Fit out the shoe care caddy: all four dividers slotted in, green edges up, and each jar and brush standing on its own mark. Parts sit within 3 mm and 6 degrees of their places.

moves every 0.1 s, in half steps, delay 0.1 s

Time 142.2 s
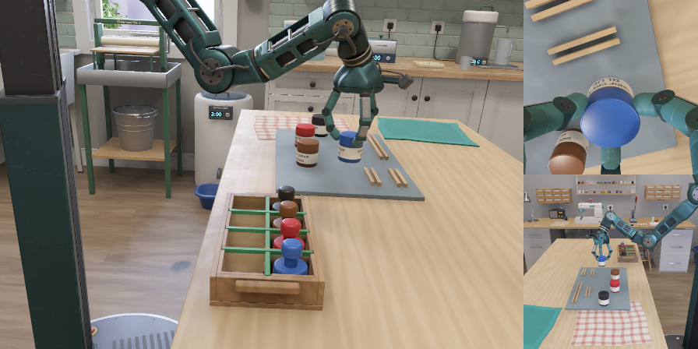C521 R547565483500600500423500436043t500470652i526515652m474515652e478535493

R465470414500528500500
R459484400500534500500
R458494398500534500500
R457500399500534500500
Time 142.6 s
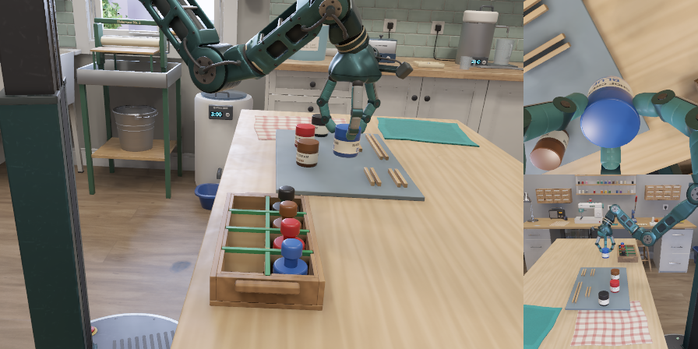C521 R540557465500600500412501453043t500470652i526515652m474515652e476534485

R455500399498534499500
R453498400498534499500
R451498400498534499500
R448498401500532500500
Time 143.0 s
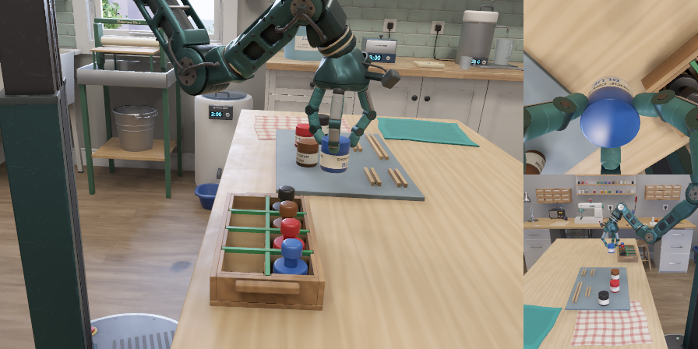C521 R531557443501600500403501477043t500470652i526515652m474515652e470533476

R446498400500532500500
R446498402498534501500
R445498404498534501500
R445498406498534499500
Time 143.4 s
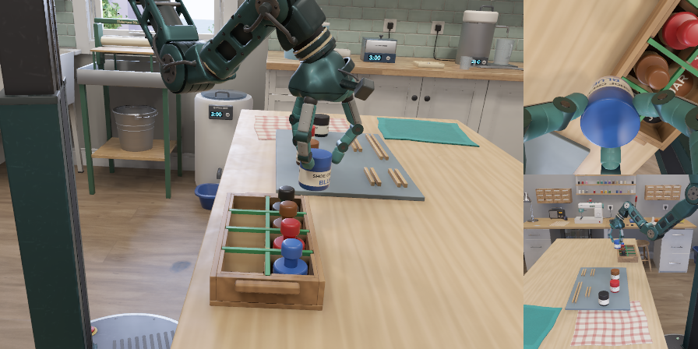C521 R519557422501600500400501501043t500470652i526515652m474515652e464531467

R442498407498532499500
R440498407498532499500
R438500408500532500500
R439512413500532500500
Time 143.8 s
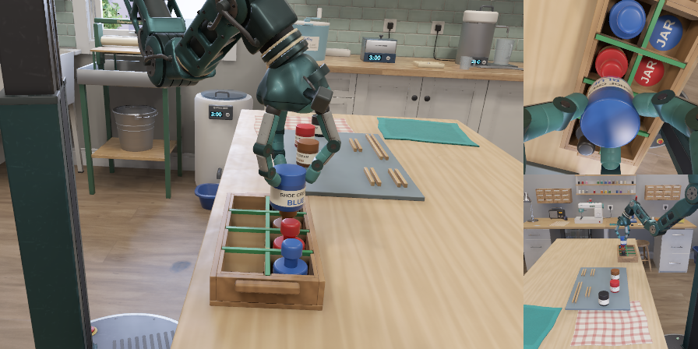C521 R507557402501600499403501526043t500470652i526515652m474515652e459527458

R443524420498530499500
R458536444498522499500
R476538468498512499500
R491528489
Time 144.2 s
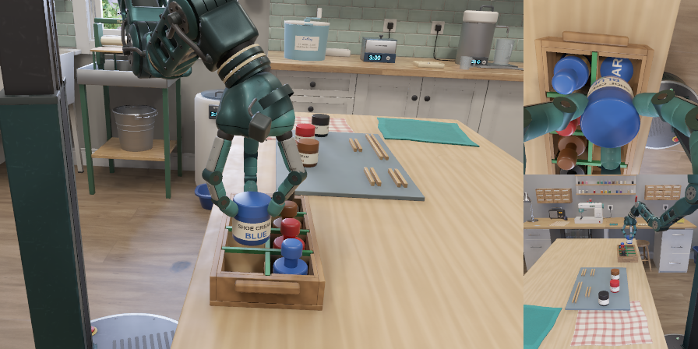C521 R495562385501600500411501546043t500470652i526515652m474515652e453522451

hold
R499500502
R500498500
hold
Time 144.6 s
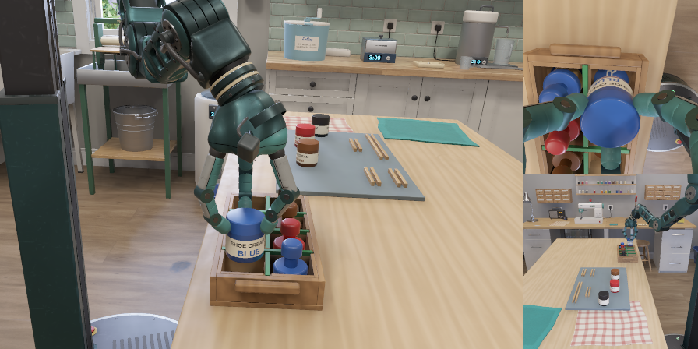C521 R494566383501600499412501547043t500470652i526515652m474515652e452523452

R500500500
R501510502
R501520504
R501528502
R500530500
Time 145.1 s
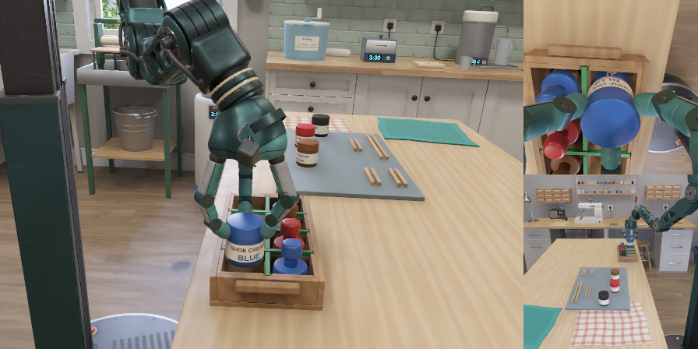C521 R494568384501600499412501547043t500470652i526515652m474515652e452524452

R500530500
R499526502
R499524502
R500520500
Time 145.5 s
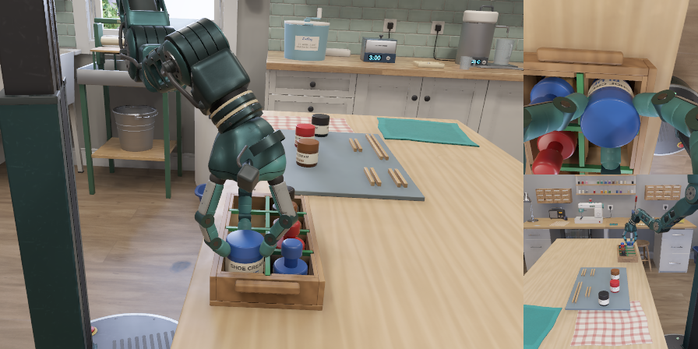C521 R494574384501600499412501547043t500470652i526515652m474515652e452525453

R500512500
hold
Ri484490493
hold
R499502502t500510497i488492496m512492496
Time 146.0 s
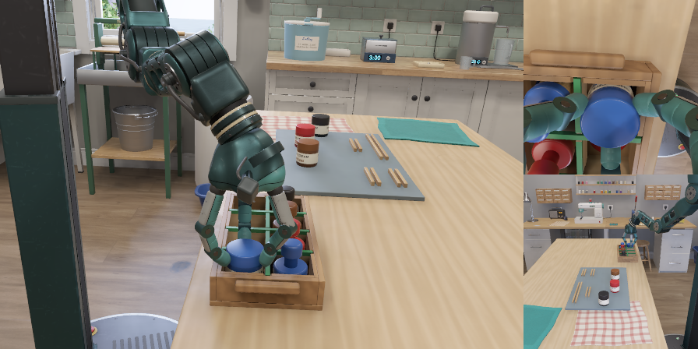C521 R494577383501600499412501547044t500470652i526515652m474515652e452525453

Rt500503499i496497499m504497499
Rt500499500i501500500m499500500
Rt500499500m499501500
R500502500t500498500i501501500m498501500
Rt500498500i502501500m498501500
Rt500496500i504502500m497502500
hold
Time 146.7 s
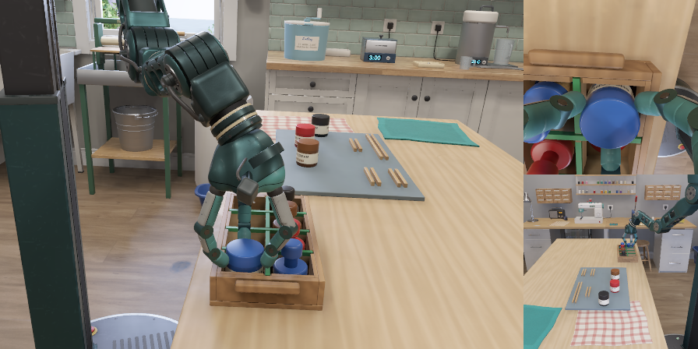C521 R494577384501600499412501547049t500467652i528516652m472516652e452525453

Rt500498500m497501500
hold
R500496500
R500476500
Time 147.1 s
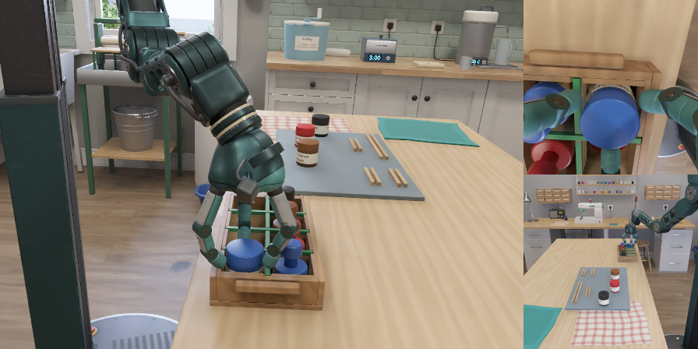C521 R494577384501600499412501547056t500464652i531518652m469518652e452525453

R501452502t500497500i503502500m497501500
R506428514495498496500t500496500i504502500m497502500
R512416529489494495500
R522422551482488490500m498501500
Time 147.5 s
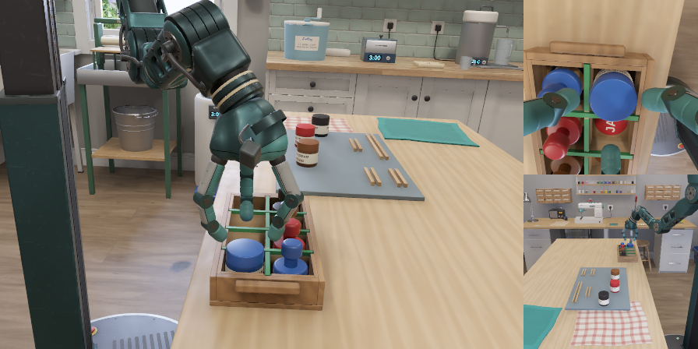C521 R495566385503600496411504546062t500461652i534520653m466519652e452525454

R531440570477484487500
R536468582475482484500
R537488586474480482500
R534500588475480480500
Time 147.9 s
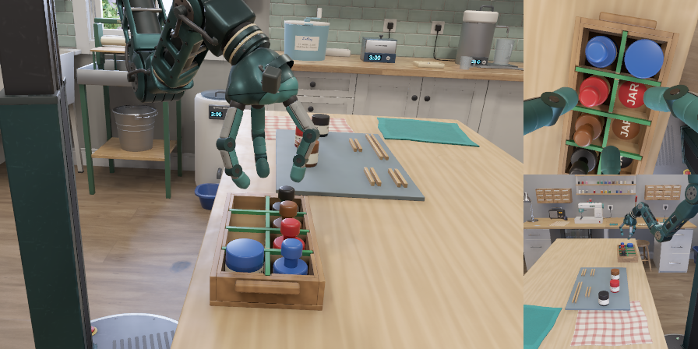C521 R502555400514597480408521533064t500460652i535520653m465520652e451536465

R534502589477480479500
R533502591479478479500
R532502595479478479500
R532504602482476478500
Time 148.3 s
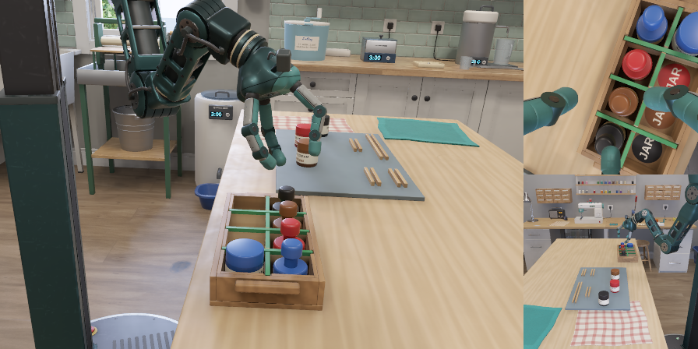C521 R509555419533588467409539513064t500460652i535520653m465520652e446548483

R532502603485476479500
R531502605490476484500
R529502605495476490500
R527502604499476496500
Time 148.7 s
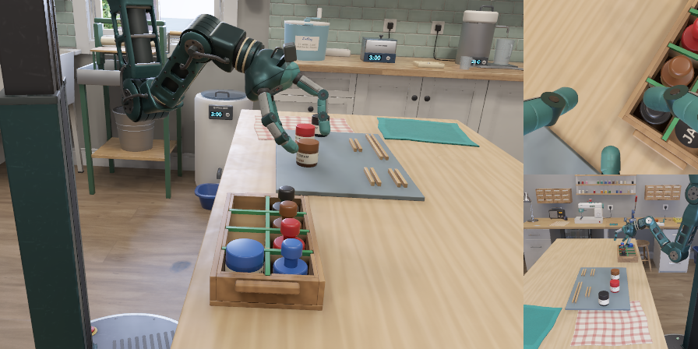C521 R517555441550579465414551493064t500460652i535520653m465520652e437554500

R525500604502476499500
R523500603502476501500
R523502605502474501500
R520502606502474499500
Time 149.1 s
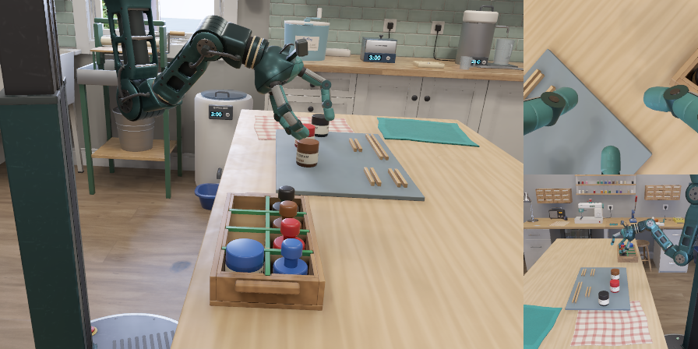C521 R522555464556579474417552478064t500460652i535520653m465520652e433556508

R518500608502474499500
R516498605503476503500
R515500605505476510500
R515500605505474518500
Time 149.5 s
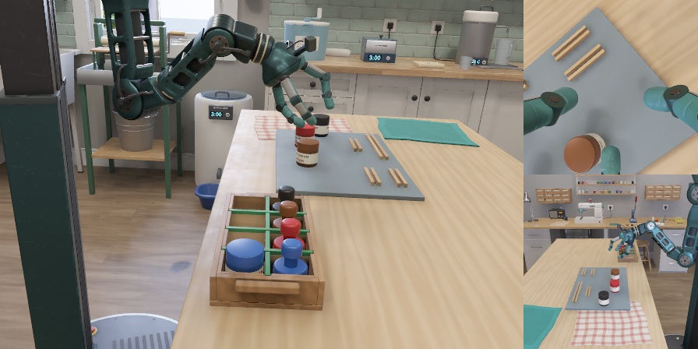C521 R526555487558580486422551464064t500460652i535520653m465520652e430556512

R513498604505474525500
R512498600504476528500
R510498593503478530500
R507498588503480532500
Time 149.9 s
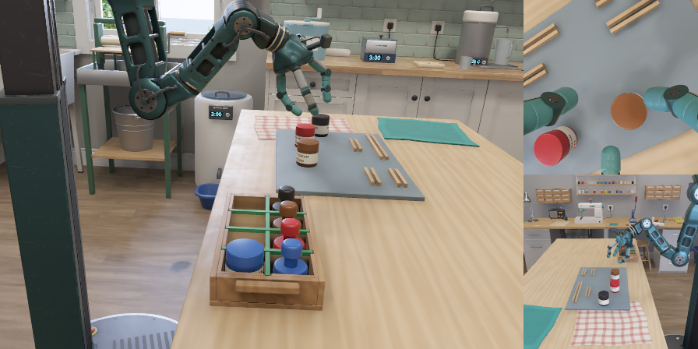C521 R528555510544590498421537451064t500460652i535520653m465520652e439555511

R506498583500480534500
R505500581498480533500
R504506578497482532500
R504520576497482532500
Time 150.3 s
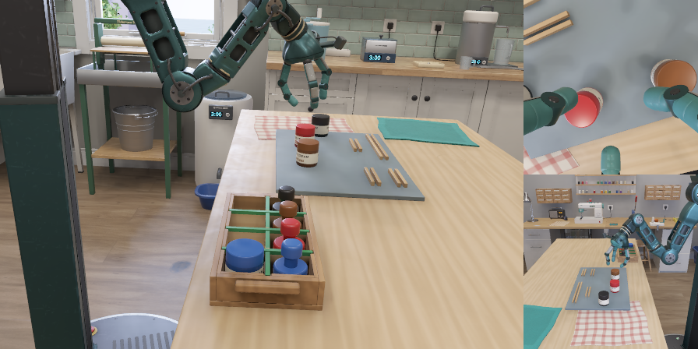C521 R529555528521598502422518440064t500460652i535520653m465520652e456551514

R504534570495482530500
R502546551498488522500
R500548527498494512500
R499532510
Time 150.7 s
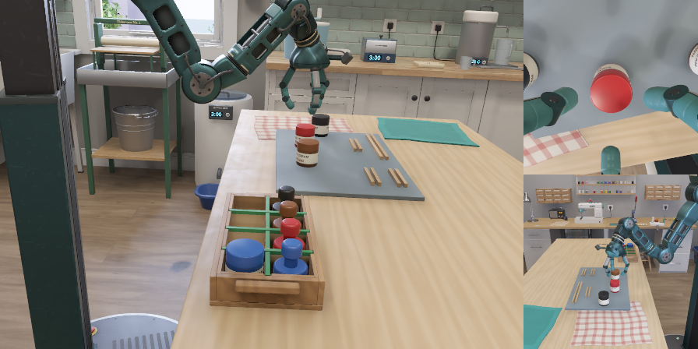C521 R529563541501600500427501432064t500460652i535520653m465520652e464547520

R499510502500498500500
hold
hold
R500500500
hold
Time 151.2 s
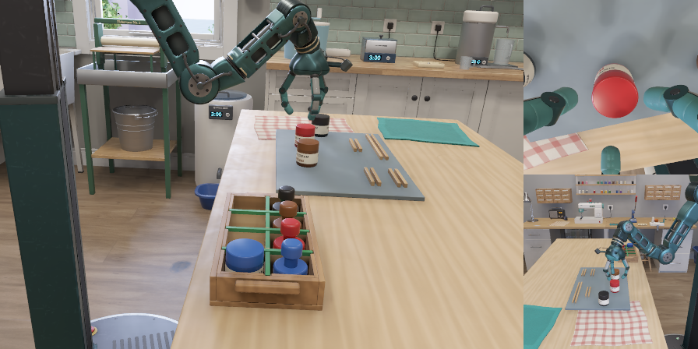C521 R529566541500600499428500431064t500460652i535520653m465520652e463547520

R501506498
R502518494502500501500
R502528492
R501534496
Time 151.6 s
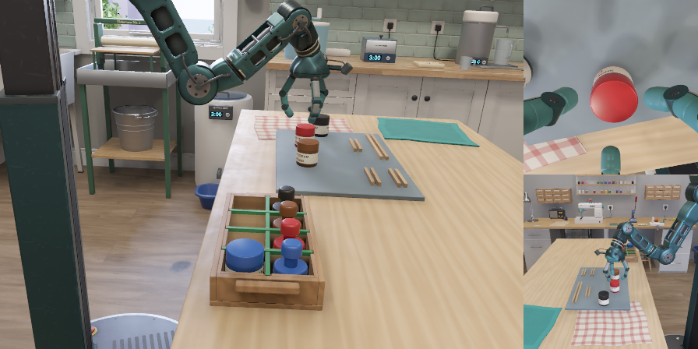C521 R529569541500600500428500431064t500460652i535520653m465520652e463548520

R501534498
R500532500
R500522500
hold
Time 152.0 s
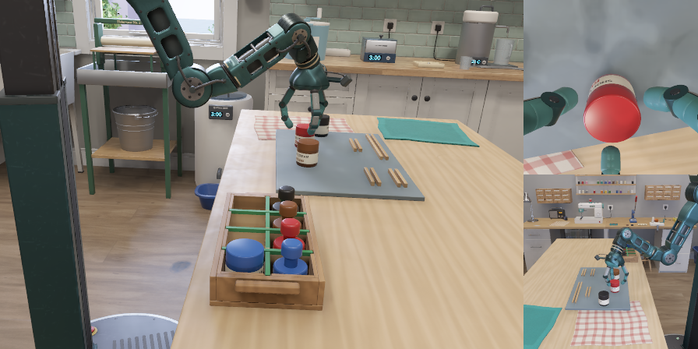C521 R529576540500600500428500431064t500460652i535520653m465520652e459549519

hold
R500500500t500503500i497499500m502499500
Rt500505500i496497500m504498500
Rt500505500
Rt500505500i495497500m504498500
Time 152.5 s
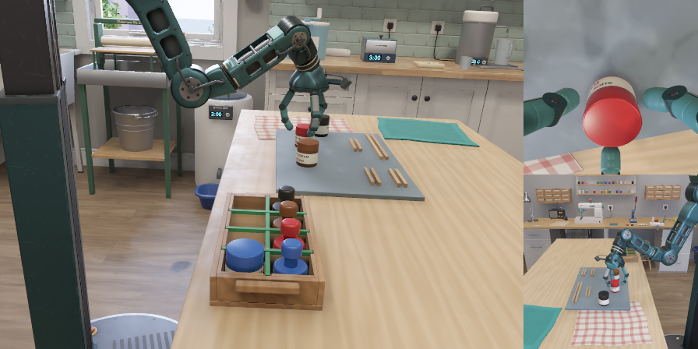C521 R529576540500600500428500431062t500461652i534520653m466520652e459549519

Rt500505500i496497500m504498500
Rt500505500i496497500m504498500
Rt500505500i496497500m504498500
Rt500502500i499500500m504498500
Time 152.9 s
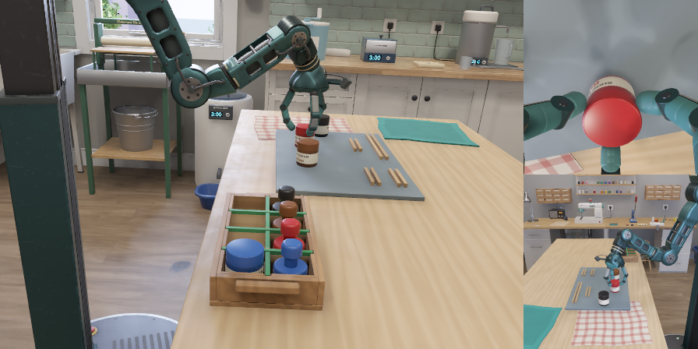C521 R529576540500600500428500431049t500468652i528516653m471517652e459549519

Rt500499500m504498500
Rt500504499i495497498m504498499
Rt500509497i488493496m509495496
Rt500515495i482490493m515492494
R500496500i482489493m516491493
R500476500
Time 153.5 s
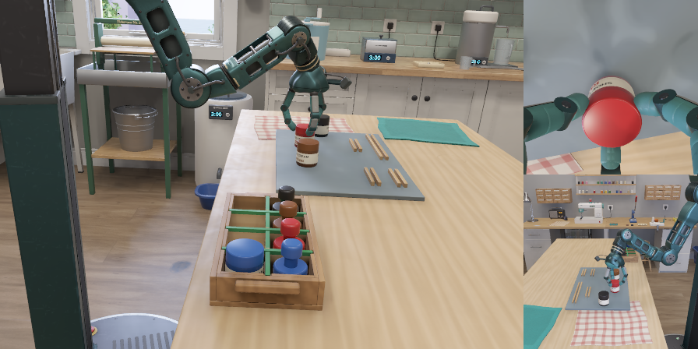C521 R529576540500600500428500431044t500471652i527515652m474515652e459549519

R500454500
R500446500
R500452500
R500470500
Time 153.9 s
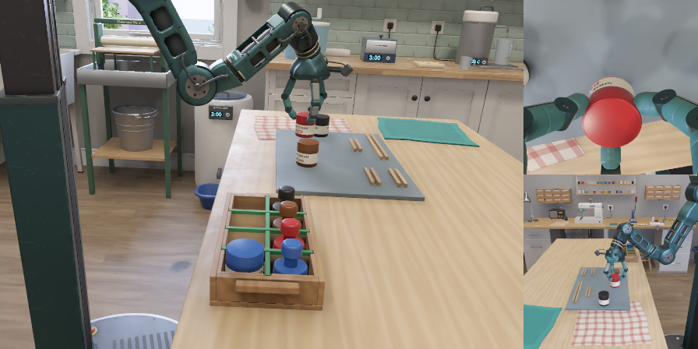C521 R529567540500600500428500431043t500471652i527515652m474515652e462548519

R500488500
hold
hold
R499484483500504500500
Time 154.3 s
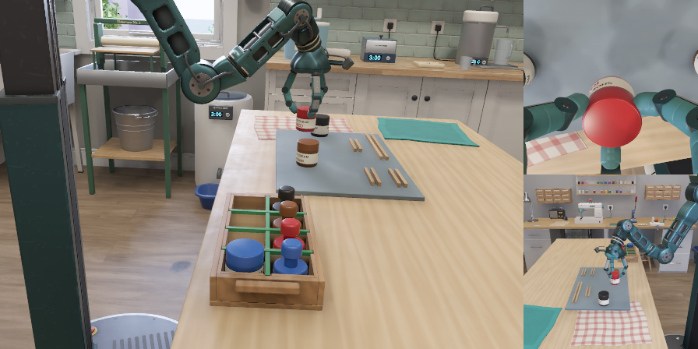C521 R529565540500600500428500431043t500471652i527515652m474515652e464547520

R499470460500510500500
R500466431500518500500
R497472407500524500500
R494478394500528500500
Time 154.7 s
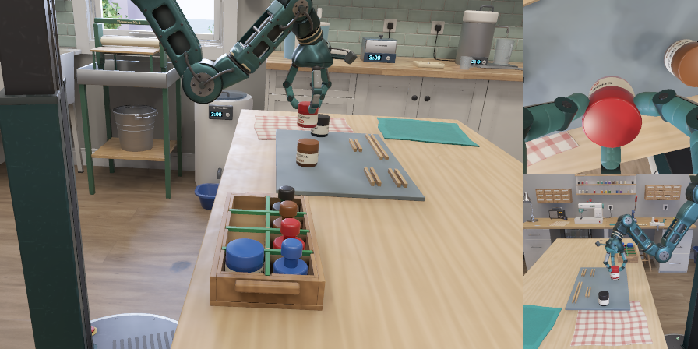C521 R529559530500600501422500438043t500471652i527515652m474515652e466546517

R492486393498528501500
R490492393498526501500
R490496393498526499500
R488498394500528500500i483489493
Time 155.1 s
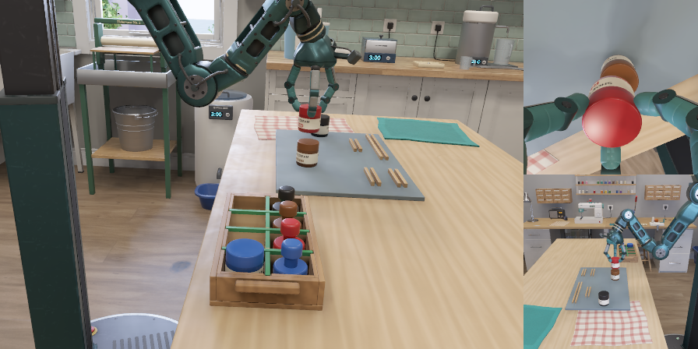C521 R527557506500600500411500455043t500471652i527515652m474515652e466546508

R484500393500528500500i483489493
R482500392498526499500i483489493
R482498392498526501500i483489493
R480498394498526501500i483489493
